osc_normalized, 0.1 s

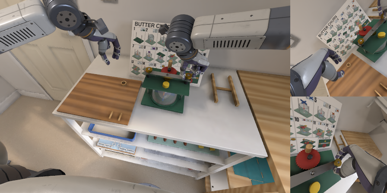R 558 -73 179, 0 0 -100, 66 -75 0, 30, tips 15 24 124, 24 69 125, 6 69 125, -10 42 59, -22 41 53. L 532 242 231, 0 0 -100, -95 32 0, 30, tips 15 -24 124, 24 -69 125, 6 -70 126, -10 -40 66, -21 -39 59. Base. Head 12 51. Camera 125 17 531, 62 13 -77, 21 -98 0

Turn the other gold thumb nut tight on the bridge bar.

[0.000, 0.000, 0.000, 0.000, 0.002, 0.330, 0.37, 0.000, 0.000, 0.000, 0.000, 0.000, 0.000, 0.000, 0.000, 0.000, 0.000, 0.004, 0.008, 0.000, 0.000, 0.000, 0.000, 0.000, 0.000, 0.000, 0.000, 0.000, 0.36, 0.000, 0.000, 0.000, 0.000, 0.000, 0.000, 0.000, 0.000, 0.000, 0.000, 0.000, 0.000, 0.000, 0.000, 0.000, 0.000, 0.000, 0.000, 0.000, 0.000]
